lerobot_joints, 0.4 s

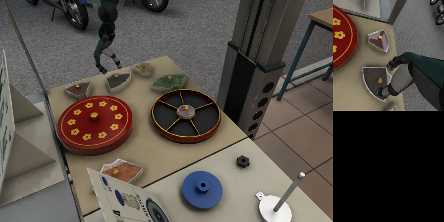R joints 26 85 77 7 15, 527 -200 83, -30 32 -90, 70 -57 -44, 68, tips 15 6 124, 24 88 125, 7 89 125. Torso joints 965. Base. Camera 700 705 701, -31 -64 -70, -90 44 1
{"j1.pos": 25.8, "j2.pos": 84.5, "j3.pos": 77.0, "j4.pos": 7.0, "j5.pos": 15.1, "grip.pos": 71, "thumb_x.pos": 15.4, "thumb_y.pos": 5.6, "thumb_z.pos": 124.2, "index_x.pos": 23.6, "index_y.pos": 88.4, "index_z.pos": 125.4, "middle_x.pos": 6.7, "middle_y.pos": 88.5, "middle_z.pos": 125.4, "t1.pos": 965.0, "forward.pos": 0.0, "left.pos": 0.0, "turn_left.pos": 0.0}

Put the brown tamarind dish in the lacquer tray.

{"j1.pos": 27.4, "j2.pos": 84.8, "j3.pos": 78.4, "j4.pos": 5.4, "j5.pos": 33.0, "grip.pos": 71, "thumb_x.pos": 15.4, "thumb_y.pos": 5.8, "thumb_z.pos": 124.2, "index_x.pos": 23.5, "index_y.pos": 88.5, "index_z.pos": 125.3, "middle_x.pos": 6.7, "middle_y.pos": 88.7, "middle_z.pos": 125.4, "t1.pos": 965.0, "forward.pos": 0.0, "left.pos": 0.0, "turn_left.pos": 0.0}
